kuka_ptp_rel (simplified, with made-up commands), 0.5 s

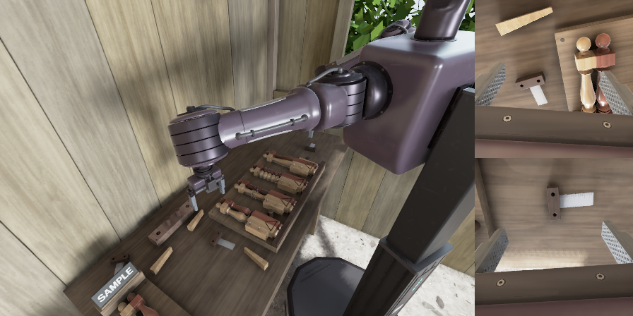R joints 97 26 -128 80 -55 12 -69, 539 -177 931, 0 1 -100, 58 -81 -1, 110. L joints 81 90 -107 103 -65 -6 -64, 344 474 930, 0 0 -100, 25 -97 0, 110. Torso joints 846. Base. Camera -259 608 1546, 74 -32 -59, -43 -90 -6

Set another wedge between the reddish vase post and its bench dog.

R: PTP_REL {A1 -0.03, A2 0.21, A3 -0.03, A4 0.24, A5 0.14, A6 -0.19, A7 0.01}
L: PTP_REL {A1 -2.41, A2 -10.14, A3 -7.34, A4 -20.45, A5 10.11, A6 8.00, A7 14.21}
SET_torso({t1 1.1})
